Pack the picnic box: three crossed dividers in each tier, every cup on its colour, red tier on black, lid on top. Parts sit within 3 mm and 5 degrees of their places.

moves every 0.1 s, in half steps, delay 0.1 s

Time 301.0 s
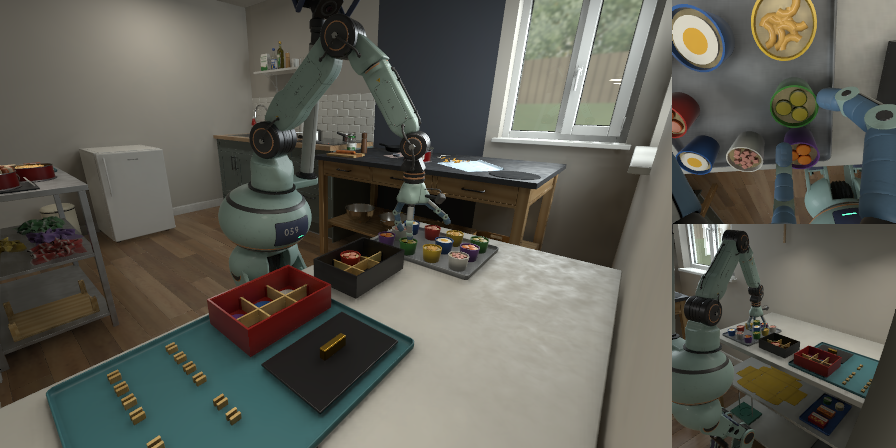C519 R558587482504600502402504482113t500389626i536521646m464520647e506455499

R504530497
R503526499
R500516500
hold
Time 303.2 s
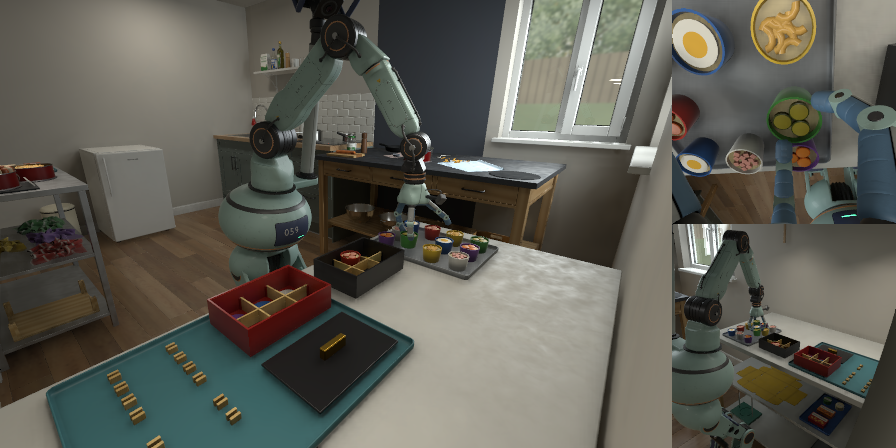C519 R558585481505600501402505482106t500389626i532518647m469518647e504454499

R447448435501508498500
R441466425501508498500
R438480421501508498500
R443494426500508500500
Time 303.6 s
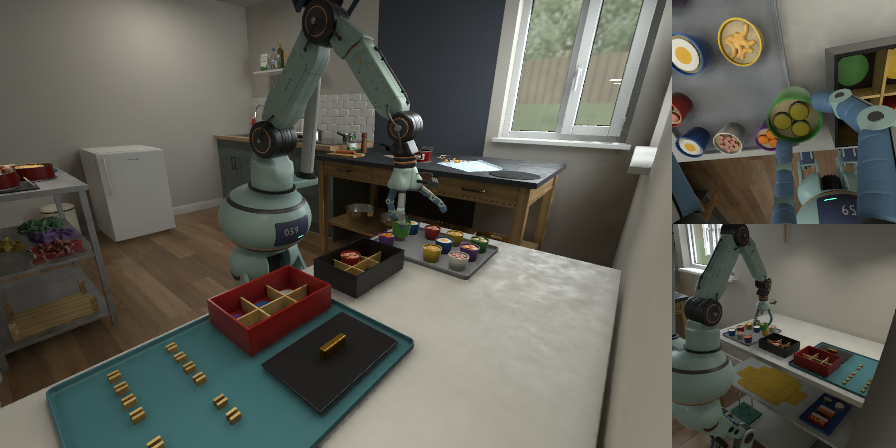C519 R548574468507600502401508487106t500389626i532518647m469518647e493447497

R451506436498506499500
R464516454
R479522474500502500500
R490516489
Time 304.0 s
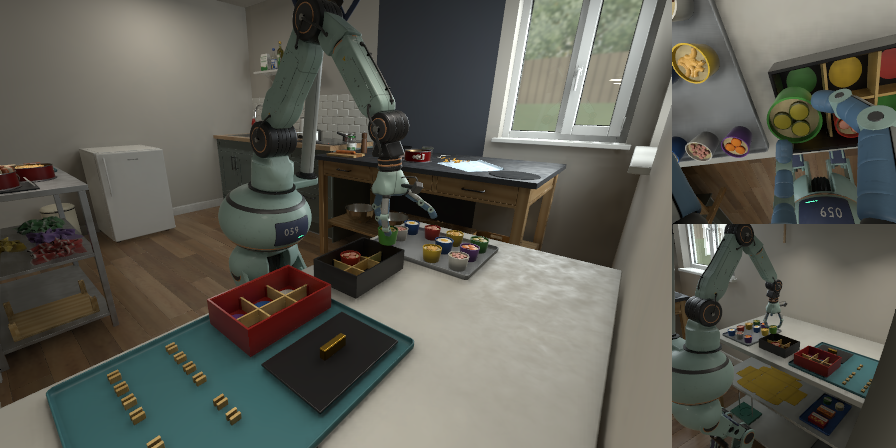C519 R538574454509600501401509492106t500389626i532518647m469518647e489447492

hold
hold
hold
R504510500
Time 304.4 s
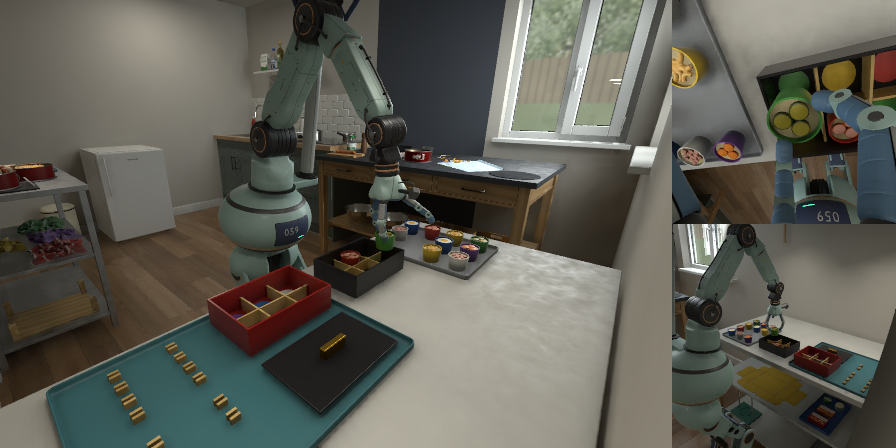C519 R536576453509600502401509492106t500389626i532518647m469518647e489448490

R507520499502500501500
R505528498
R503532499
R500534500
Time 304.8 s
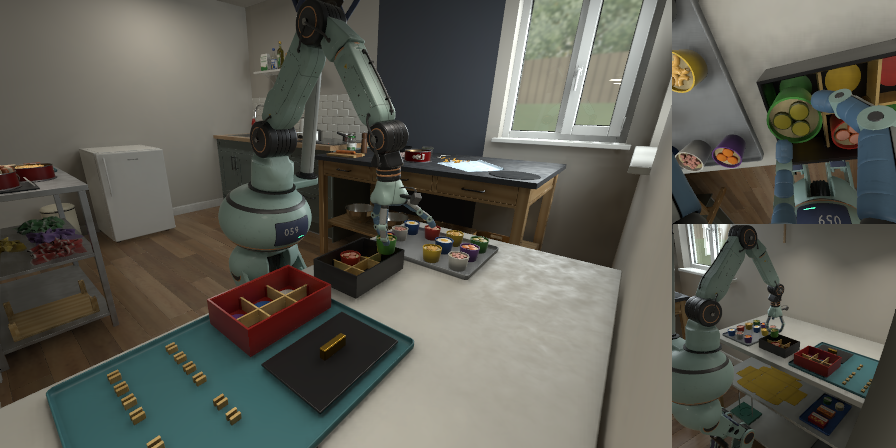C519 R537580453508600502401509492106t500389626i532518647m469518647e491451488

R499534502
R499532502
R500526500
R500522500
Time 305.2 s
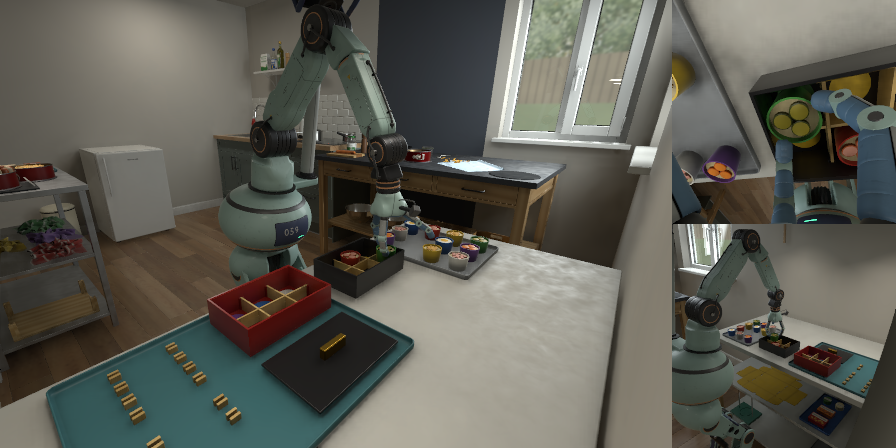C519 R537588453508600502401509492106t500389626i532518647m469518647e495455485

R500516500
R500508500
hold
hold
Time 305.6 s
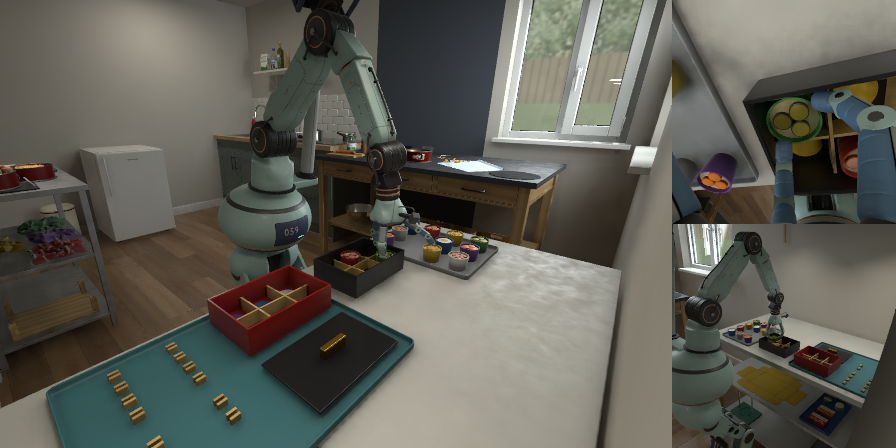C519 R537591453508600502401509492106t500389626i531518647m469518647e496457484

Ri504503500m496502500
Ri506503500m494503500
Ri506504500m494504500
R500502500
